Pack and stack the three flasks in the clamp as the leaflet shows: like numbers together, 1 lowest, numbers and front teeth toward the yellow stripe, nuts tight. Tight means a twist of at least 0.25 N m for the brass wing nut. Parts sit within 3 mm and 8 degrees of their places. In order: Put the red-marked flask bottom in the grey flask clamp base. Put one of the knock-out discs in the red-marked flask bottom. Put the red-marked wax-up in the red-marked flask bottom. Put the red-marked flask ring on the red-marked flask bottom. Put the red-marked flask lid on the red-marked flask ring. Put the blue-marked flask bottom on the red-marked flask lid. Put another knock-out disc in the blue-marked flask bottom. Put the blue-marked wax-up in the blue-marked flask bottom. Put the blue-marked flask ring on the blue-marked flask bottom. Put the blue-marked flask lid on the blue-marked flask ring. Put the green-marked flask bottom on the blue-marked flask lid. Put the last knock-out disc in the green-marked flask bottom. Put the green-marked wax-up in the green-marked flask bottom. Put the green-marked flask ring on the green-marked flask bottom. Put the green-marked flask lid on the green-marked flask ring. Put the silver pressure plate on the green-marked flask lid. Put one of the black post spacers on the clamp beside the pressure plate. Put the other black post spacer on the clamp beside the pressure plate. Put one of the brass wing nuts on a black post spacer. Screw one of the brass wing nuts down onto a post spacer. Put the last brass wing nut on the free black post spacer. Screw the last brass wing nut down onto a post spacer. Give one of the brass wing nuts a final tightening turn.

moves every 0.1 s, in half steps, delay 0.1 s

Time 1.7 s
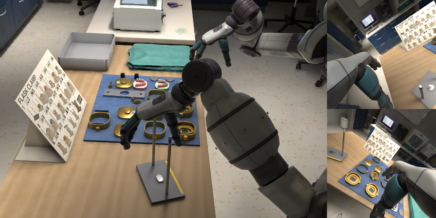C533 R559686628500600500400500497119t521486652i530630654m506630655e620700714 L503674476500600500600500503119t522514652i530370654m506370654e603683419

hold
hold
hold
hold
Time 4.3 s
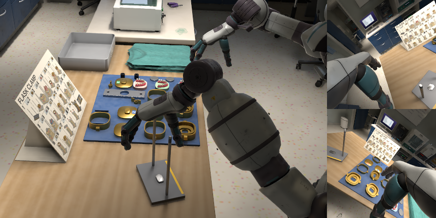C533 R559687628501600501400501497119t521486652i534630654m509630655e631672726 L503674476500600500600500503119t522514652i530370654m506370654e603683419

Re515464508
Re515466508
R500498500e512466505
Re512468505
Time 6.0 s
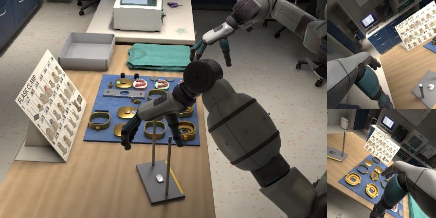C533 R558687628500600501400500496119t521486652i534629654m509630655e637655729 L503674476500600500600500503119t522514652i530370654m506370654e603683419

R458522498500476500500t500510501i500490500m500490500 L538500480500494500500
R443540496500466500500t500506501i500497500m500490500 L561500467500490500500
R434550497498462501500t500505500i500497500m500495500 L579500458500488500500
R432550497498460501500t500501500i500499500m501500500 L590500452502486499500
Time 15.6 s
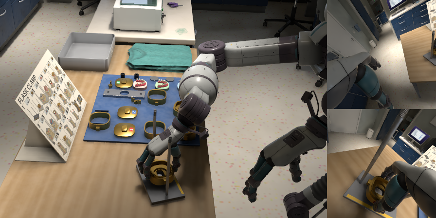C533 R510740522500600500405500468080t522508653i534608655m509608655e561686643 L578674438500600500591500541119t522514652i530370654m506370654e705630397

R500498500
R498500499502500501500
R498504499
R498506499
R498506501
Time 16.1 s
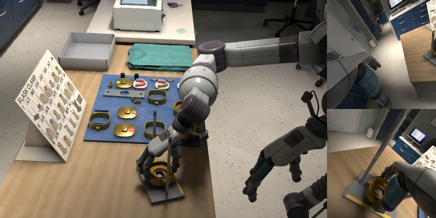C533 R509742521500600501405500468080t522508653i534608655m509608655e561686643 L578674438500600500591500541119t522514652i530370654m506370654e705630397

R500506500
R500506500
R500506500
R500506500
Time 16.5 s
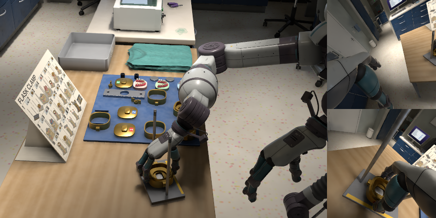C533 R509743521500600501405500468080t522508653i534608655m509608655e561687643 L578674438500600500591500541119t522514652i530370654m506370654e705630397

R502506499
R500506500
hold
hold
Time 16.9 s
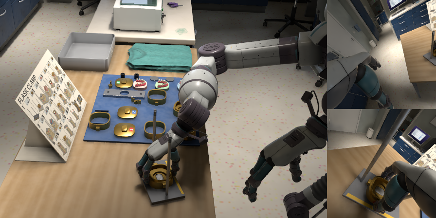C533 R509745521499600501405500468080t522508653i534608655m509608655e561688642 L578674438500600500591500541119t522514652i530370654m506370654e705630397

hold
R500498500
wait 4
R500496500
hold
hold
hold
R500500500t501517500i499492500m499493500
Rt500503500i500499500m500499500
Rt500499500i500501500m500501500
hold
Rt500499500i500501500m500501500
Ri500501500m500501500
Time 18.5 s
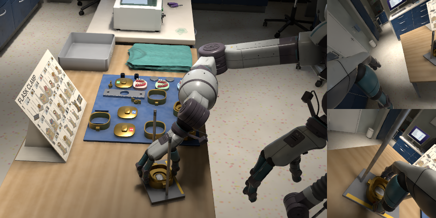C533 R509745521499600501405500468085t522505653i534610655m509611655e561688642 L578674438500600500591500541119t522514652i530370654m506370654e705630397

Rt500496500i500504500m500504500
Rt500493500i500507500m500506500
Rt500494500i500506500
Rt500497500i500502500
R500494500
R500480500t500501500
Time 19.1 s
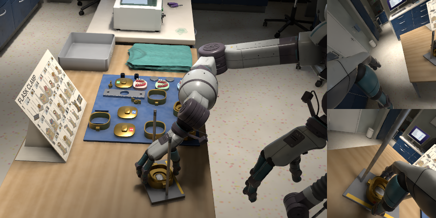C533 R509745521500600501405500468097t522499653i534616655m509616655e561688642 L578674438500600500591500541119t522514652i530370654m506370654e705630397

R501464502
R501454502498500499500
R502456499
R500474500
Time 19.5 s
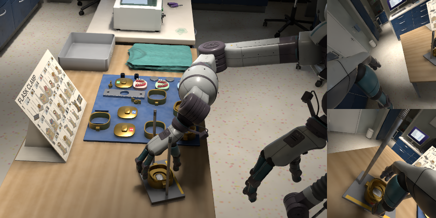C533 R509738521500600500405500468096t522500653i534616655m509616655e561686643 L578674438500600500591500541119t522514652i530370654m506370654e705630397

hold
hold
hold
hold
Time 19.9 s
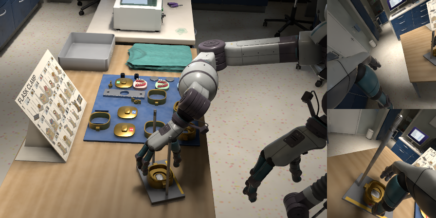C533 R509735521500600500405500468096t522500653i534616655m509616655e561685643 L578674438500600500591500541119t522514652i530370654m506370654e705630397

hold
Rt500499500i499502500m500496499
Rt500495500i495506500m498474492
Rt500491499i492510499m498451473
Rt500489499i492511499m499448452
Rt500491499i492507498m501465448
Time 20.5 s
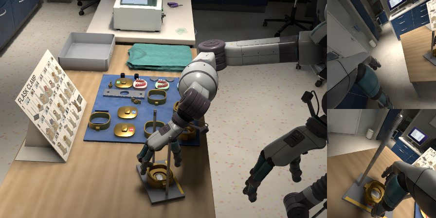C533 R509735521500600500405500468086t521491653i527626654m507569629e561685643 L578674438500600500591500541119t522514652i530370654m506370654e705630397

Rm501485465
hold
Rm500499495
hold
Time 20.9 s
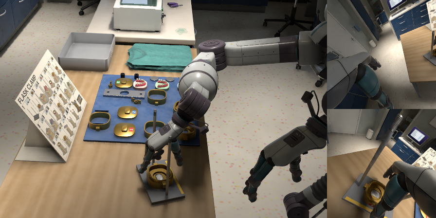C533 R509735521500600500405500468083t522486652i522626654m508554594e561685643 L578674438500600500591500541119t522514652i530370654m506370654e705630397

hold
hold
R519492509t500505501i500499500e502490514
R537486520500498500500t500509502i500496501e505488530
R555486536t500512501i500493500e512492547
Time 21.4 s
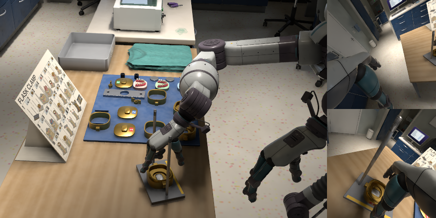C533 R512734522500600500405500468080t522489652i522624655m508555593e561684644 L578674438500600500591500541119t522514652i530370654m506370654e705630397

R565494549500498500500t500512500i500493499e517502557
R565494564500496500500t500511500i500492499e526500572
R560500574t499511500i499492499e530502579
R543498581t500510500i500491500e535496581
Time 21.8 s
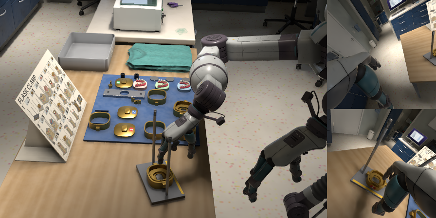C533 R525732535499600499406499466058t522505653i522612655m508555593e566684660 L578674438500600500591500541119t522514652i530370654m506370654e706630397

R530502587t500510495i500490496e539498582
R515496593t502511488i501489491e545490589
R510500602t502510484i502490485e551488593
R499498609i502492487e558484595
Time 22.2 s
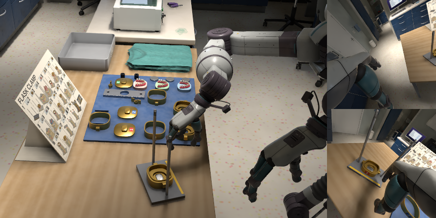C533 R530732554499600499406499466036t523519643i523597646m508555593e575682678 L578674438500600500591500541119t522514652i530370654m506370654e706630397

R495498614t501505490i501497492e566484595
R493496615t500503495i501498495e572484593
R493498615t500502497e574480588
R493498615t501500499e577478583
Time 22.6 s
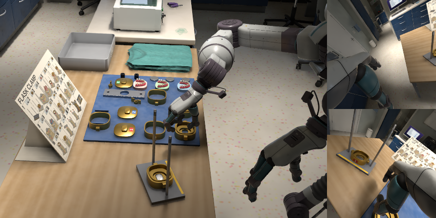C533 R529732577500600500406500465029t524524634i524593636m508555593e589679697 L578674438500600500591500541119t522514652i530370654m506370654e706630397

R493496615t500500499e580476578
R495498614e583478573
R495498614e582478565
R495498616e585478560
